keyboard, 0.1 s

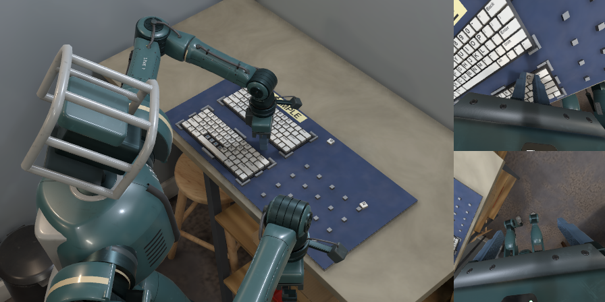R 36 1107 699, 0 100 0, -5 0 -100, 110. L 4 1336 1292, -1 100 1, -15 1 -99, 15. Base. Camera 1395, -5 72 69, 100 7 0

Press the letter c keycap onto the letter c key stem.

L> a26 f2 w13 q8 x4
